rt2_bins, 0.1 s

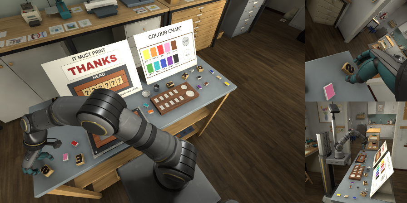R 333 435 65, 0 -1 -100, -40 92 -1, 46, tips 13 10 105, 18 68 106, 3 68 105. Base. Camera 3 123 665, 51 -30 -80, -50 -86 0

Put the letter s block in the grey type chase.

0 128 129 123 128 128 128 109 128 128 128 128 128 128 128 128 128 128 128 128
